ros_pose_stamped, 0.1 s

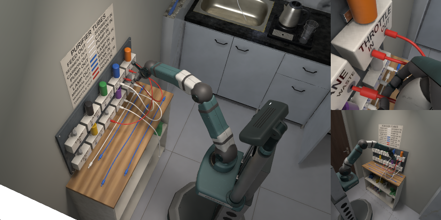R 700 -235 1075, 50 43 -75, 6 -88 -46, 0, tips 18 37 106, 19 52 108, 7 45 63. Base. Camera 115 889 2517, 18 -57 -80, -92 -38 6
pose: {position: {x: 0.7004, y: -0.2353, z: 1.0750}, orientation: {x: -0.935, y: 0.033, z: -0.260, w: 0.239}}
gripper: {position: 0.0000}
thumb: {thumb_x: 0.0176, thumb_y: 0.0370, thumb_z: 0.1062}
index: {index_x: 0.0189, index_y: 0.0524, index_z: 0.1083}
middle: {middle_x: 0.0067, middle_y: 0.0451, middle_z: 0.0626}
base: {forward: 0.0000, left: 0.0000, turn_left: 0.000}

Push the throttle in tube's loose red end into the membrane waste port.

pose: {position: {x: 0.7058, y: -0.2347, z: 1.0749}, orientation: {x: -0.935, y: 0.033, z: -0.260, w: 0.240}}
thumb: {thumb_x: 0.0190, thumb_y: 0.0505, thumb_z: 0.0985}
index: {index_x: 0.0219, index_y: 0.0401, index_z: 0.1006}
base: {forward: 0.0002, left: 0.0000, turn_left: 0.000}
